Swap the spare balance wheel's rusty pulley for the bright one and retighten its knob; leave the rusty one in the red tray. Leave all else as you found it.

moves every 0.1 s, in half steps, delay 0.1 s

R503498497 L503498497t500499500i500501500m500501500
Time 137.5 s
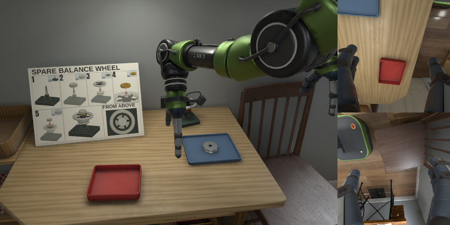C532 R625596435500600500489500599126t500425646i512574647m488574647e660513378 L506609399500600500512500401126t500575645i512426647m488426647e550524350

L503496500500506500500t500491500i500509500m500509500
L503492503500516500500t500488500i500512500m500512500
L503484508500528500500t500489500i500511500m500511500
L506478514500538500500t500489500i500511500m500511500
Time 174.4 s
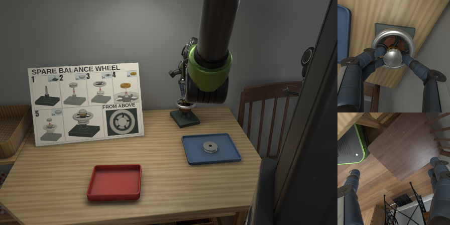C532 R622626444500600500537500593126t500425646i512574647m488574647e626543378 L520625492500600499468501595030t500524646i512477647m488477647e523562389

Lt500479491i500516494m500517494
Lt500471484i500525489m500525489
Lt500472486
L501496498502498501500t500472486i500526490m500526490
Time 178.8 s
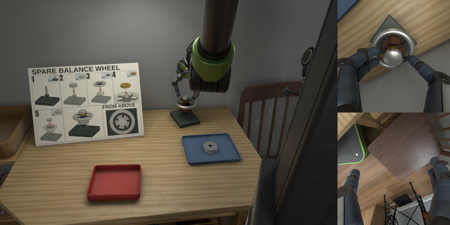C532 R622626444500600500537500593126t500425646i512574647m488574647e626543378 L520625492500600498427502568048t500533645i512468646m488468646e525559395

L500496500504582501500t500488500i500512500m500511500
L499496498504496501500t500489500i500511500m500511500
L501498498502418499500t500496499i500503500m500503500
L501498498502376499500t500485494i500511496m500512496
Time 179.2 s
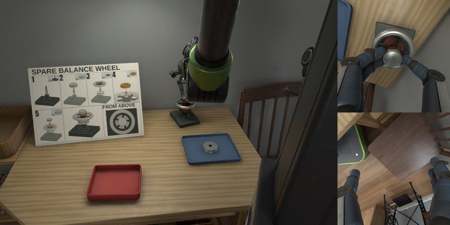C532 R622626443500600500537500593126t500425646i512574647m488574647e626543378 L520624492500600499441501581029t500523646i512478647m488477647e524561392

L499498498502360501500t500474487i500519492m500520492
L499498498501354502500t500471485i500522491m500523491
L501496498501354502500t500470486i500523491m500524491
L501496496499352502500t500474488i500521492m500522492
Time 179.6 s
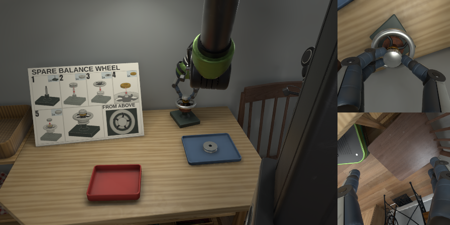C532 R622626444500600500537500593126t500425646i512574647m488574647e626543378 L519625492502600500401501517026t500521644i512478646m488478646e527554403

L501494496499352502500t500488496i500510497m500510497
L501494496498356501500t500501500i500499500m500499500
L501494498497416503500t500502500i500498500m500498500
L499496498497502503500t500502500i500497500m500497500
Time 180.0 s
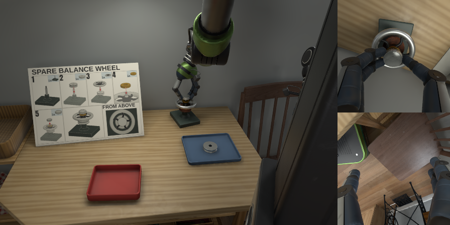C532 R622626444500600500537500593126t500425646i512574647m488574647e626543378 L520625492501600501416501446030t500524645i512477646m488476646e527543418

L499496498498580501500t500503500i500496500m500496500
L501496496500622500500t500509500i500490500m500490500
L501494496500638500500t500512500i500489500
L499496496501644502500t500509500i500492500m500493500
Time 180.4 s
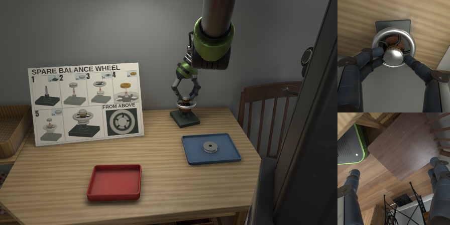C532 R622626444500600500537500593126t500425646i512574647m488574647e626543377 L520625492501600500400501494045t500532645i512469646m488469646e527551408

L499496498501646502500t500504501m500496500
L501498498501646502500t500499501i500501500m500501500
L500498500502646501500t500490500i500510500m500511500
L500498500504644501500t500488500i500512500
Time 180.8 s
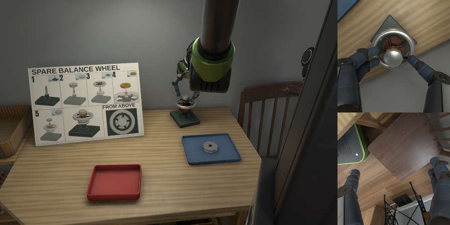C532 R622626444500600500537500593126t500425646i512574647m488574647e626543378 L520625492501600498427502568048t500533645i512467646m488468646e525559395

L500496500504612501500t500488500i500511500m500512500
L500496500506568502500t500488500i500511500m500511500
L500496500t500496499i500503499m500503499
L500496500502510499500t500486494i500511496m500512496
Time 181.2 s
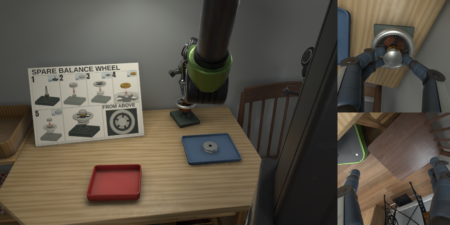C532 R622626443500600500537500593126t500425646i512574647m488574647e626543378 L520624492499600500467500594029t500523646i512477647m488477647e523562389

Lt500475487i500520492m500521491
Lt500472486i500523491m500524490
Lt500472486i500525491m500526490
Lt500473487i500524491
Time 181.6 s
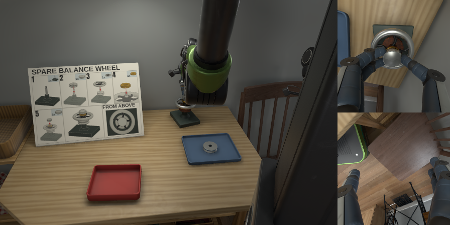C532 R622626444500600500537500593126t500425646i512574647m488574647e626543378 L520625492500600500468500595026t500521644i512477646m488477646e523562389

L501496498500472500500t500479491i500520493m500521492
L501496496500432500500t500481493i500518495m500519494
L499496496500396500500
L499496496501376502500t500480492i500518494m500519493
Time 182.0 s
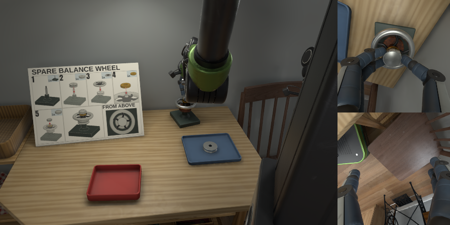C532 R622626444500600500537500593126t500425646i512574647m488574647e626543378 L520625492501600499444501583026t500521644i512478646m488478646e524561392

L499496496501370502500t500477490i500520493m500521492
L499496496501366502500t500473488i500522492m500524491
L499494496501366502500t500472486i500524490m500525490
L499494496499366502500
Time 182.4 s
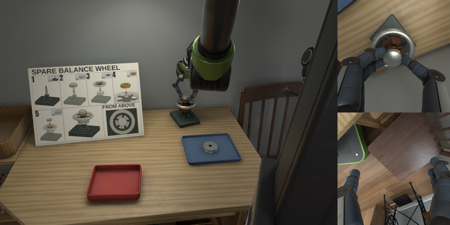C532 R622626444500600500537500593126t500425646i512574647m488574647e626543378 L519625492501600500403501525026t500521644i512478646m488478646e527555402

L501494496499366502500
L501494496498366501500
L501490496498394501500
L499488496498434501500
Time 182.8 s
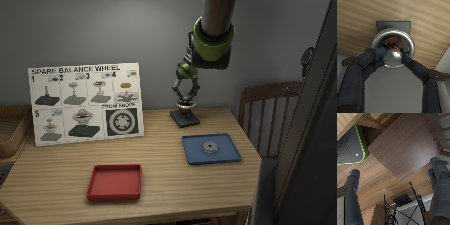C532 R622626444500600500537500593126t500425646i512574647m488574647e626543378 L519624492501600501410501456026t500521644i512478646m488478646e527545416

hold
hold
hold
L501494498
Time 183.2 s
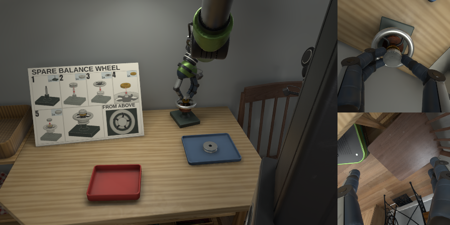C532 R622626444500600500537500593126t500425646i512574647m488574647e626543377 L519624492500600500417500445026t500521644i512478646m488478646e527543418

hold
hold
L501490496
L503482497500502500500
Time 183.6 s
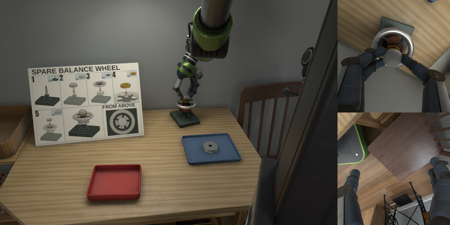C532 R622626444500600500537500593126t500425646i512574647m488574647e626543377 L519623492500600500417500445026t500521644i512478646m488478646e527543418

L513474491500510500500t500475489i500522491m500524491
L527468482500520500500t500481493i500518494m500519493
L549472470500532500500i500517494
L570482461500540500500t500480492i500518493
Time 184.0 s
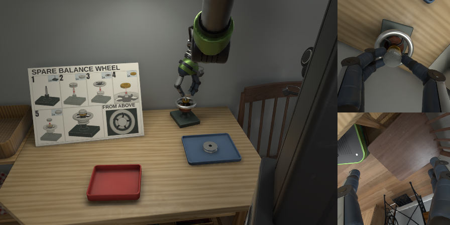C532 R622626444500600500537500593126t500425646i512574647m488574647e626543377 L523619490500600500412500452026t500522644i512478646m488478646e528547414

L585502454500544500500t500476490i500520492m500522492
L589520451500546500500t500473488i500523491m500524490
L587536453502548501500t500472487i500524490m500525490
L582548456500548500500
